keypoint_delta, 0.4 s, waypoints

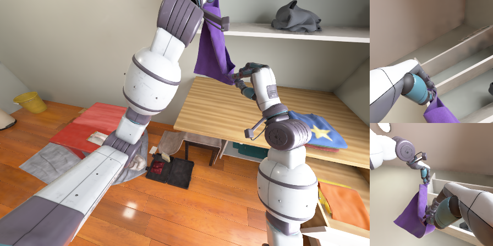R 199 214 446, -31 23 92, -4 -97 23, 0, tips 20 46 154, 31 61 154, 6 61 153. L 95 -18 581, 36 24 90, -7 97 -23, 0, tips 21 -49 153, 30 -64 155, 6 -60 154. Base. Head 0 46. Camera 1353, 0 72 69, 100 0 0

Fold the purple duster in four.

R498514499503495503504495502t505532487i497480491m500494497 L520485495492505501493506502t504470487i498522490m501508496 B500500500 E500500
